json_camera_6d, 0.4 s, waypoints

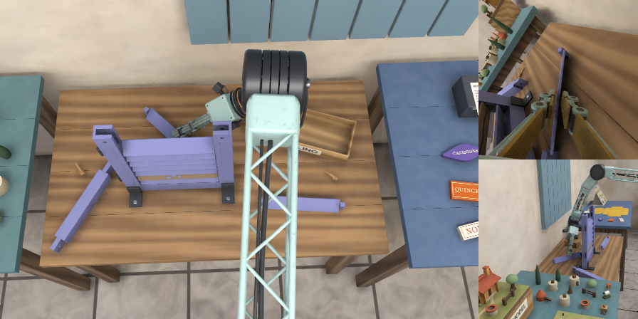R -187 -85 1531, -78 33 53, 48 -22 85, 16. Camera 1428, 0 -37 -93
{"arm": {"position": [-0.187, -0.085, 1.531], "rotation": [-0.395, -0.919, -0.014, 0.484, -0.221, 0.846], "gripper": 0.016}}

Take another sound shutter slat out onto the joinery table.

{"arm": {"position": [-0.167, -0.093, 1.512], "rotation": [-0.399, -0.917, -0.009, 0.480, -0.218, 0.850], "gripper": 0.016}}
